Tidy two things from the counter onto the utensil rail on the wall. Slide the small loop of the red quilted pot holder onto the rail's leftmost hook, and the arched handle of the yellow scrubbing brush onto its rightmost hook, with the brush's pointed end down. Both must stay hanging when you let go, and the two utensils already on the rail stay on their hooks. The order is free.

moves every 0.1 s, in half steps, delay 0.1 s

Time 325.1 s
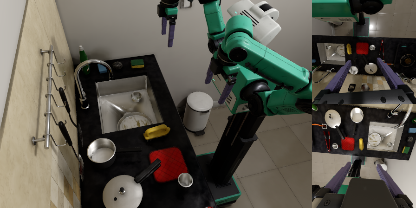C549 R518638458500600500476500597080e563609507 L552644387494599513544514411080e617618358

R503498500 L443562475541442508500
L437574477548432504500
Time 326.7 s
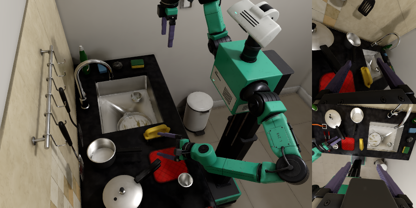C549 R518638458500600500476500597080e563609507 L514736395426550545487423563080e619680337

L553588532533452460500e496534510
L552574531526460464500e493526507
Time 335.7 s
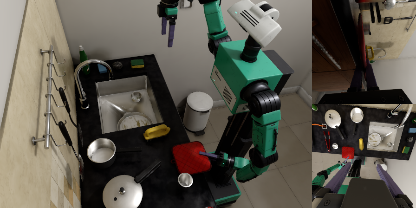C549 R518638458500600500476500597080e563609507 L571789415404502528499400501008e625721371

L485424495500510508500
L469416494498518516500
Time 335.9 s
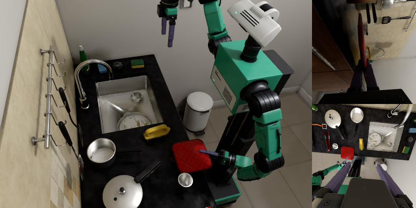C549 R518638458500600500476500597080e563609507 L570781415405500531500400501008e626716364

L455410491495526521500
L447408488497528523500
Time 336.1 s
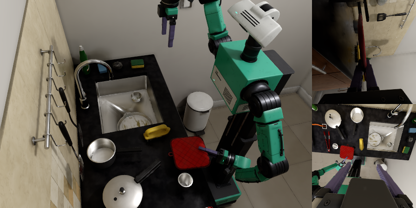C549 R518638458500600500476500597080e563609507 L565771414408494540507400503008e623711356

L447408485497528523500
L447408482495526521500
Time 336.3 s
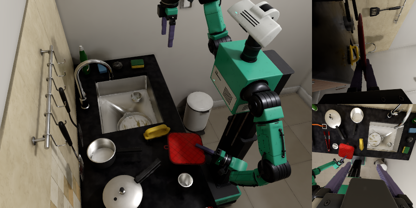C549 R518638458500600500476500597080e563609507 L558761412414488549515401503008e620705349

L447410479497522520500
L447412476498518518500
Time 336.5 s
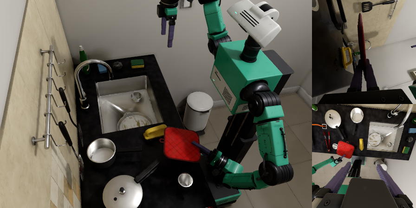C549 R518638458500600500476500597080e563609507 L552751409420483557522403503008e618698345

L445414475497516517500
L445416472498512516500
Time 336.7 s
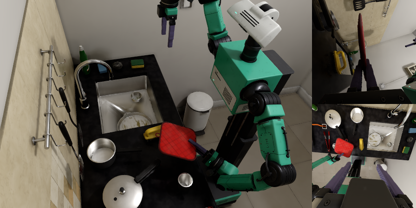C549 R518638458500600500476500597080e563609507 L546742406424479562528404502008e616692341

L445416469500510514500
L443418466498506513500
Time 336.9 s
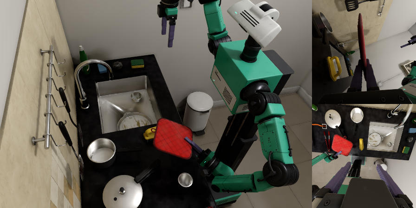C549 R518638458500600500476500597080e563609507 L540733403428476565533406502008e615687339

L441420462498502513500
L441420459500498511500
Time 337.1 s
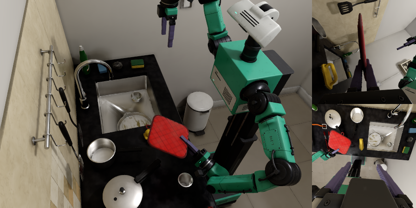C549 R518638458500600500476500597080e563609507 L533724398430473566537407502008e615683338

L443422458503496509500
L442424453501494507500
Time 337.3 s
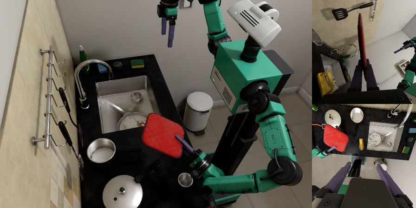C549 R518638458500600500476500597080e563609507 L527716393430471565540409502008e615680337

L440426452501490507500
L440428449504486504500
